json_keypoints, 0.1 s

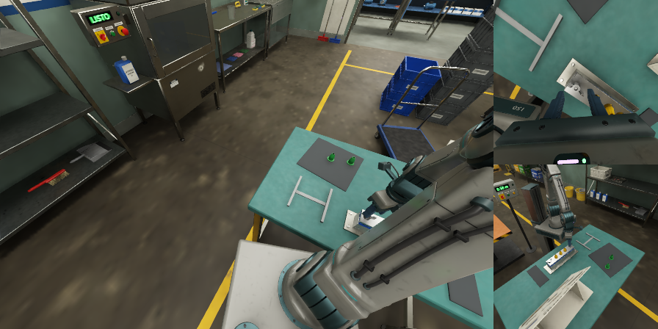R 319 -219 121, 0 0 -100, 38 -93 0, 44. Base. Camera -2 163 688, 62 11 -78, 17 -98 0
{"arm": {"points": [319.3, -218.2, 240.7, 306.8, -188.8, 120.6, 331.1, -248.5, 120.7]}, "base": [0.0, 0.0, 0.000]}

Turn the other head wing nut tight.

{"arm": {"points": [309.6, -215.0, 279.6, 297.1, -185.5, 159.6, 321.4, -245.1, 159.7]}}
